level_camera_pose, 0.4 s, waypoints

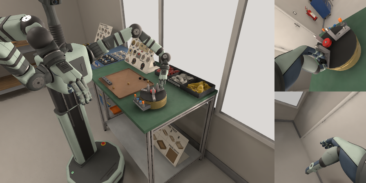R -215 304 475, 0 100 0, 81 0 -59, 81, tips 13 -10 103, 18 89 104, 3 89 105, -11 90 102. L 127 651 1062, -1 100 -1, 28 1 96, 15, tips 12 -26 104, 20 -52 105, 5 -55 105, -9 -36 47. Base. Camera 762, -4 54 84, 100 7 0
R446576369500600500581500441081t500500500i500500500m500500500r500500500 L532663516499600499528501596015t500500500i500500500m500500500r500500500 B500500500

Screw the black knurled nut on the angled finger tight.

L533663516500600500510500600018t500502500i500499500m500499500r500500501
